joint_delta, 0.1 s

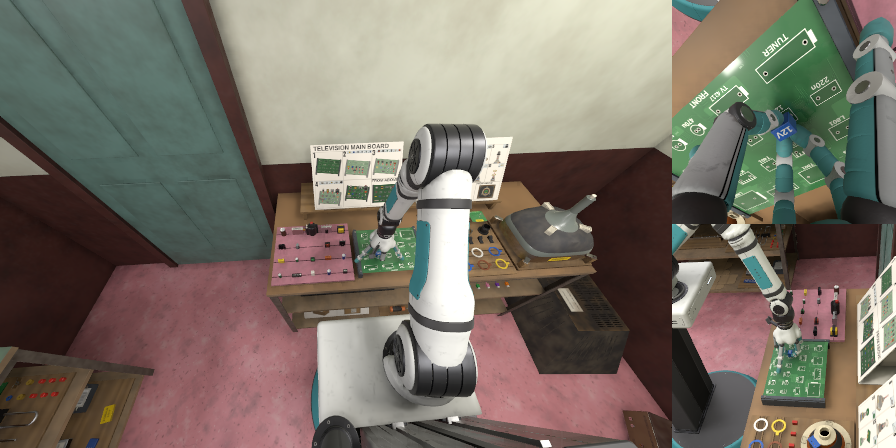R joints 6 41 120 -1 20 -4, 492 -42 62, 0 0 -100, 100 -2 0, 12, tips 0 -14 145, 99 -32 140, 8 11 146, -8 11 145, -95 -31 143. Torso joints 671. Base. Camera 17 181 909, 61 -5 -79, -8 -100 0

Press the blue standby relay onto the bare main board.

R501510496500494499488t500523484i502500499m492481488r508481487l496499496 B500500500
